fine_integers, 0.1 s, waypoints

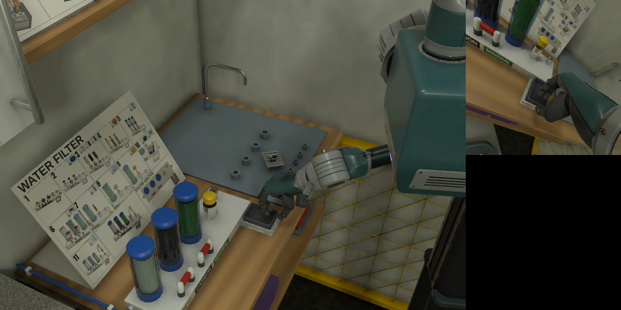R 298 -168 49, 9 -2 -100, 91 -40 9, 19, tips 15 30 124, 24 64 126, 6 64 125, -10 40 63, -22 39 57. Base. Camera 282 708 962, 10 -76 -64, -99 -12 -2
29756,-16824,4863,25752,16827,1043,1937,1499,2964,12404,2353,6389,12551,575,6412,12504,-984,4040,6305,-2175,3948,5702,0,0,0

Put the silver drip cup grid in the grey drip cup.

29742,-16822,7210,25752,16831,1036,2029,1463,2930,12406,2395,6383,12550,570,6469,12509,-985,4047,6549,-2153,3963,5879,-30,4,-11
